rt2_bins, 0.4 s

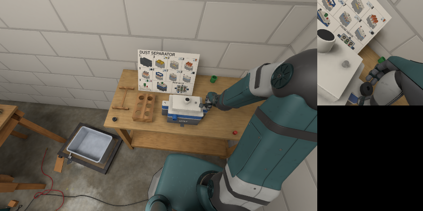R 502 68 151, 1 -3 -100, 99 17 0, 39, tips 15 20 124, 21 73 125, 4 73 125. Base. Head 21 58. Camera 4 197 826, 49 19 -85, 35 -94 0

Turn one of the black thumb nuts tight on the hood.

0 127 128 128 100 123 170 152 128 128 128 128 128 128 128 128 128 128 128 128 128 128
